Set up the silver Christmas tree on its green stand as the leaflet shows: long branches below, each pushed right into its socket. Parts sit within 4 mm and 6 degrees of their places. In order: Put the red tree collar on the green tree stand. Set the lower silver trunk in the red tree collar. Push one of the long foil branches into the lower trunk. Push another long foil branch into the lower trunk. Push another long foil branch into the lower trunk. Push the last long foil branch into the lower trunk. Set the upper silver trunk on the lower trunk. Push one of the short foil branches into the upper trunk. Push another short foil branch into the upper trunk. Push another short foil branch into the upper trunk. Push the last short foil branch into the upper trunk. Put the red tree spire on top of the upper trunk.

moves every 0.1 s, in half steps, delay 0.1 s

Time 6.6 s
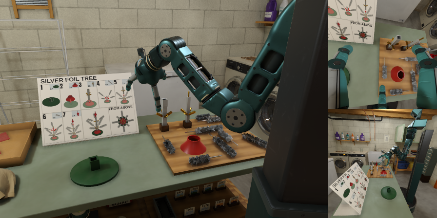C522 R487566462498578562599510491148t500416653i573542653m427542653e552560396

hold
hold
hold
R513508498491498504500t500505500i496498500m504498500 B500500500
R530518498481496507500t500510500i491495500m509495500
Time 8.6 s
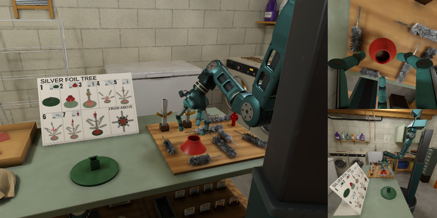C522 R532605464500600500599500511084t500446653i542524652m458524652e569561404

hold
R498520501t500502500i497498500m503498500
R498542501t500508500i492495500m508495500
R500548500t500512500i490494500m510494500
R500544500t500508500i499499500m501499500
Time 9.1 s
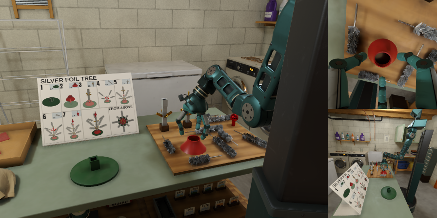C522 R532611464500600500599500511076t500453653i540523652m460523652e569561404

R500534500t500504499i495497499m505497499
R500522500t500502500i498499500m502499500
Rt500503500i496498500m504498500
Rt500504500i497498500m503498500
Rt500501500i499499500m501499500
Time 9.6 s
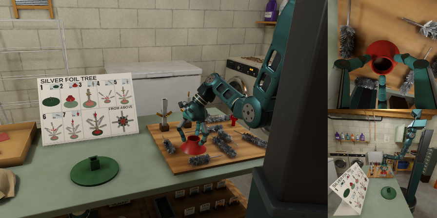C522 R532617464500600500599500511062t500461652i534520652m466520652e569562403

Rt500503500i496498500m504498500
Ri498499500m502499500
Rt500505500i496498500m504498500
Rt500505500i497498500m503498500
Rt500505500i497498500m503498500
Rt500499500i501500500m500500501
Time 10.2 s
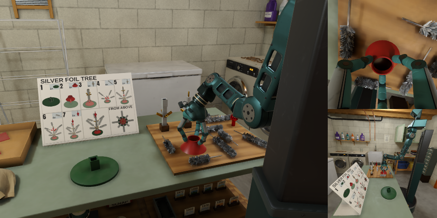C522 R532617464500600500599500511052t500467652i530517652m470517652e569562403

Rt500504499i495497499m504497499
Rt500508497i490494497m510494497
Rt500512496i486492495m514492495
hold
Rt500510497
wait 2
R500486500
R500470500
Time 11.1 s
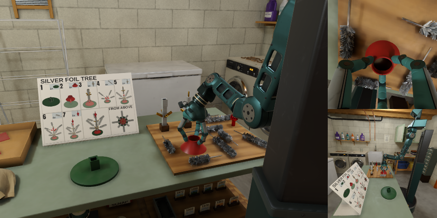C522 R532617464500600500599500511048t500469652i529517652m472516652e569562403

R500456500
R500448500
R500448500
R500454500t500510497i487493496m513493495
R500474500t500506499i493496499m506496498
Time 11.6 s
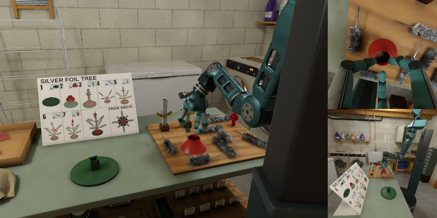C522 R532605464500600500599500511029t500477650i519511648m481511649e569561404

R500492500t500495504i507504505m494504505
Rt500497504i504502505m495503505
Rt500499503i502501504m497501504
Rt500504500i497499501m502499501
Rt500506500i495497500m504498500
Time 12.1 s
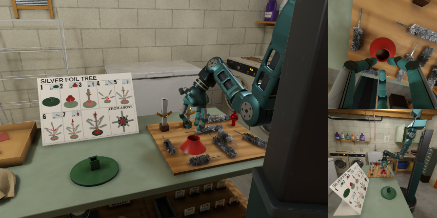C522 R532602464500600500599500511029t500477653i520511653m480512652e569561405

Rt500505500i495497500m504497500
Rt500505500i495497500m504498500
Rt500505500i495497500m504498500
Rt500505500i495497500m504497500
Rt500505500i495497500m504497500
